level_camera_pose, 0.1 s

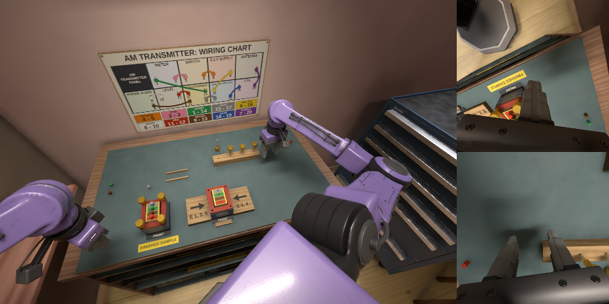R 174 573 516, -1 100 -1, -92 -1 -39, 47. L -324 500 138, 0 100 0, -92 0 38, 0. Base. Head -43 48. Camera 663, 0 74 67, 100 0 0
R544643379499600499408499461047 L419625284500600500408500538000 B500500500 E500500

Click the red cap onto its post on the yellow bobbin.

R557647392500600500409500458042
